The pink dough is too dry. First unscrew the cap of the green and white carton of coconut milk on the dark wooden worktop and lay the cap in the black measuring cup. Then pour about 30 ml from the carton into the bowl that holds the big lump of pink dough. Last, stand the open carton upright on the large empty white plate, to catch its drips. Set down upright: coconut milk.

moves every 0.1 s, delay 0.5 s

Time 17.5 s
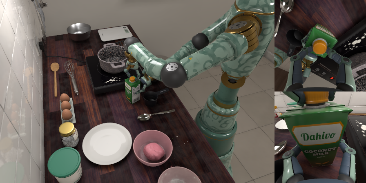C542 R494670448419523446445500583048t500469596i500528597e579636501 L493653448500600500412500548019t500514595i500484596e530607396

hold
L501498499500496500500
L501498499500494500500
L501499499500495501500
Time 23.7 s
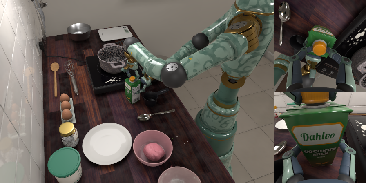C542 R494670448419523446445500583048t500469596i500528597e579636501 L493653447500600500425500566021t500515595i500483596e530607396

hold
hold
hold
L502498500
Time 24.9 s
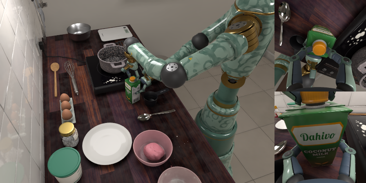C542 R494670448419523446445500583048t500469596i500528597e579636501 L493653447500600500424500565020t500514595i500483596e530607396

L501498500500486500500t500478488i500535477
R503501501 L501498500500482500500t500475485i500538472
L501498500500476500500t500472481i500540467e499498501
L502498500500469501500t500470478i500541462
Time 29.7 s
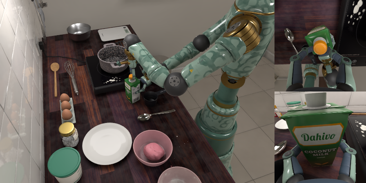C542 R494669448419524447445500583048t500469596i500528597e581638500 L493649447500600500476500597020t500516596i500484596e535622402

Rt500506500i500490499 L535497489507530518500
Rt500499500i500501500 L542511487506534522500t500482492i500526487
Rt500497500i500503500 L538525489504531521500t500483493i500524489
Rt500496500i500504500 L529534493502526518500
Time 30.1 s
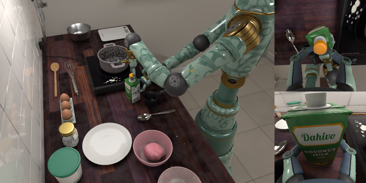C542 R494669448419524447445500583048t500469596i500528597e581638500 L494647447496600502483497598020t500516596i500484596e536621398

Rt500487500i500514500 L519538497501520515500
R503498501t500490500 L513536498500515512500
R506496500t500494500i500509500 L508526498500509508500
R509493503i500502500e517514493 L505516499500505505500
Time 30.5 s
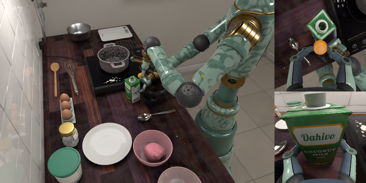C542 R494669448419524447445500583053t500467596i500531597e581638500 L508648442473595518529490595020t500515596i500484596e549615377

R514488508e526520492 L503508500
R519484513e531521493
R522478516502500497500e531518494
R525473517504500494500
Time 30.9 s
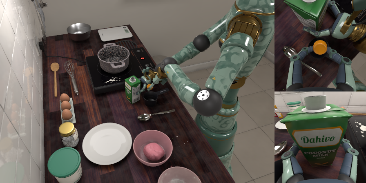C542 R494669448419524446445500583074t500457597i500541597e582638500 L515662441462588527554498584020t500515596i500484596e555614371

R527467518507500490500
R528461519509500487500
R527461518510500485500
R525465516509500486500
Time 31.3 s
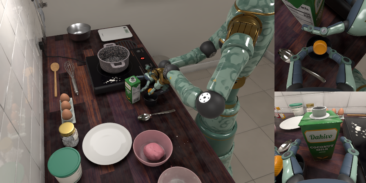C542 R499665451419524446445500583077t500456596i500544597e593647497 L516667440459587529558500582020t500515596i500484596e556616371

R519474512506500490500
R513484507504500494500
R507492503
hold
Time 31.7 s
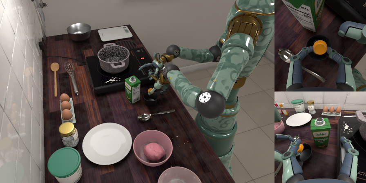C542 R511649459425543450445500583077t500456596i500544597e602651496 L516667440459587529557500582020t500515596i500484596e556616371

hold
hold
hold
hold
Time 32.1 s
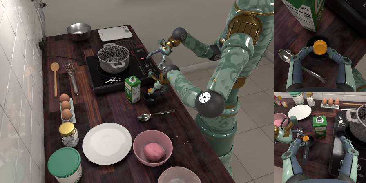C542 R518641464431556455445500584077t500456596i500544597e599650497 L516667440459587529557500582020t500515596i500484596e556616371

R500500500
R500501500
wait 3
L502501500
L502503500
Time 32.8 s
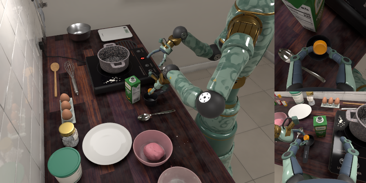C542 R518640464431557455445500584077t500456596i500544597e599650497 L516666440459587529557500582020t500515596i500484596e556616371

L501507500
L501511500
L501512500
L501511500
L500509500
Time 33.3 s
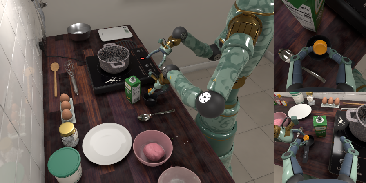C542 R518641464431557455445500584077t500456596i500544597e599650497 L516667440459587529557500582020t500515596i500484596e557616371

L501505500t500487495i500519492
Lt500496499i500507498
L501500501t500501500i500499500
Lt500503500i500497500
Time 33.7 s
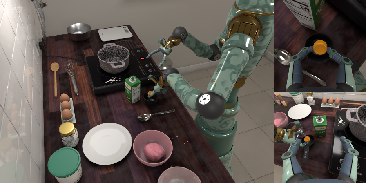C542 R518641464431557455445500584077t500456596i500544597e599650497 L516672440459587529557500582020t500515596i500484596e558619372

Lt500503500i500497500
hold
hold
Lt500501500i500499500
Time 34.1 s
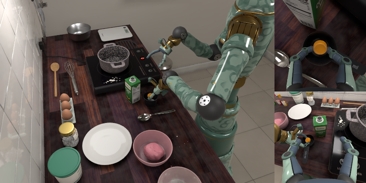C542 R518641464431557455445500584077t500456596i500544597e599650497 L515674440459587529557500582022t500516596i500483596e558620372

Lt500501500
Lt500501500i500499500
L502498500t500501500
L501495500
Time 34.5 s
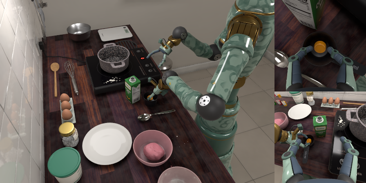C542 R518641464431557455445500584077t500456596i500544597e599650497 L515674440459587529557500582028t500520596i500480596e558620373

L501490500500501501500
L499481500501502501500
L496474500501504502500t500506500i500494500
L488469500502506503500t500518500i500482500
L480466500504509504500t500521500i500478500
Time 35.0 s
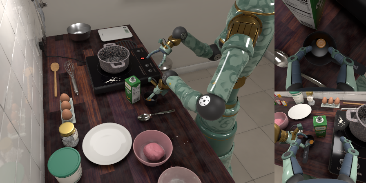C542 R518641464431557455445500584077t500456596i500544597e599650497 L515674440459587529557500582030t500521596i500479596e558620372

L474467500505511506500t500516500i500483500
L472471501507512508500
L478479499509511509500
L486486497511509510500
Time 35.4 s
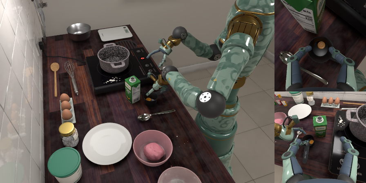C542 R518641464431557455445500584077t500456596i500544597e599650497 L512663440459585533562500578043t500528597i500474597e556613370

L494492496513506511500
L498495496513504512500
L501497496513504511500
L503499497514504510500
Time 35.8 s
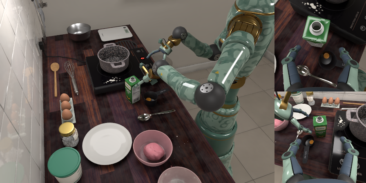C542 R518641464431557455445500584077t500456596i500544597e599650497 L501651440457576548574500567075t500543597i500457597e553603368

L506500498514504510500
L507501496514504510500
L506501494513503509500e523529496
L506502495512502508500e522528499
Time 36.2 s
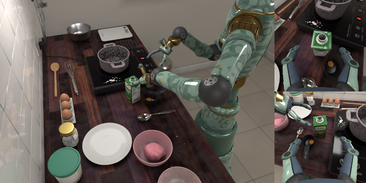C542 R518641464431557455445500584077t500456596i500544597e599650497 L498649439450560563579501562076t500544597i500457597e554598366

L505502497509502506500e516522501
L504500498506501505500e511514501
hold
hold
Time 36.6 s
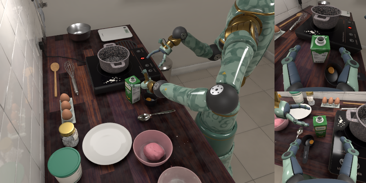C542 R518641464431557455445500583077t500456596i500544597e599650497 L500649437447536577582500557076t500544597i500457597e563606364

hold
L501503502t500502500i500498500
L500507503t500499500i500500499
L499514504t500499500i500501500
